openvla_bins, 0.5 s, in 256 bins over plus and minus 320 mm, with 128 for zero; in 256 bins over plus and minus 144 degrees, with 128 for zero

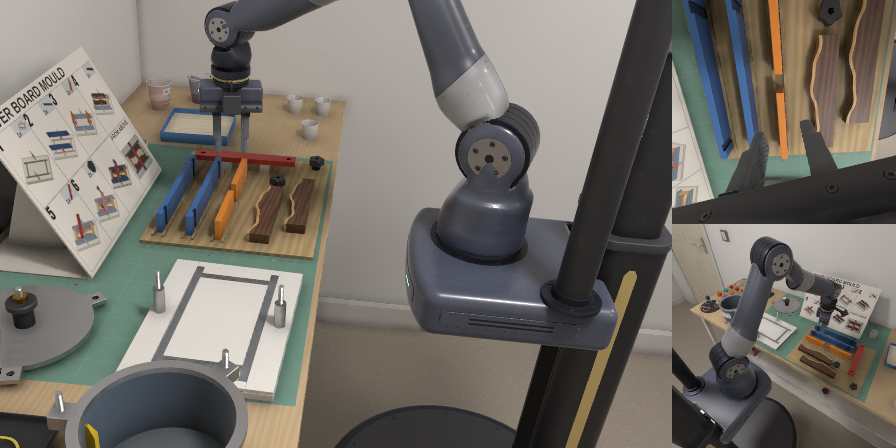R -196 -148 1306, -7 86 50, 98 -2 18, 36. Base. Camera 1501, 8 -86 -50

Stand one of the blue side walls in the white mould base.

104 139 120 127 137 133 83 128 128 128
